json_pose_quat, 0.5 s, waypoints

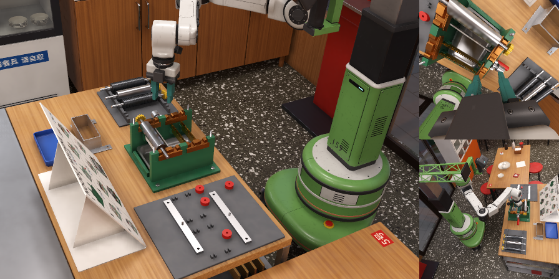R 816 -33 1020, 0 0 -100, 72 -70 0, 40. Base. Camera 1389 1266 1953, -40 -68 -61, -88 46 6
{"arm": {"position": [0.816, -0.033, 1.020], "rotation": [0.000, -0.921, -0.389, -0.002], "gripper": 0.040}, "base": [0.000, 0.000, 0.000]}

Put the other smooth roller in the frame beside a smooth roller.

{"base": [-0.058, -0.068, -0.002]}
